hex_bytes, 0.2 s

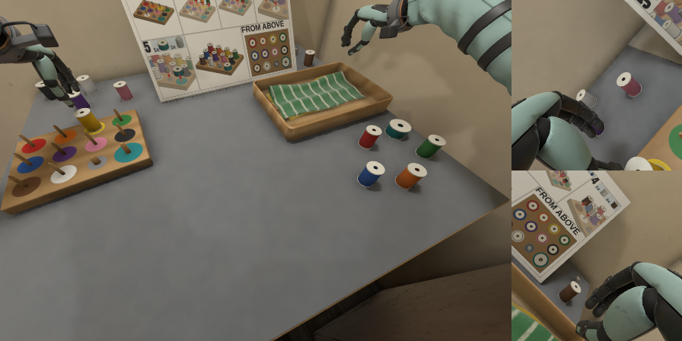R 235 206 545, -14 93 34, -38 -37 85, 14, tips 13 26 104, 17 53 105, 4 53 105. L -377 225 364, 0 100 0, 40 0 -92, 42, tips 13 -12 104, 18 -66 105, 3 -66 106. Base. Head 0 28. Camera 314, 0 80 60, 100 0 0

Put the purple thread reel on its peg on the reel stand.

800800800800800800D2780080080080080080080080080074B6347F17F38037FF7A2800800800800800800800800800800800800800800
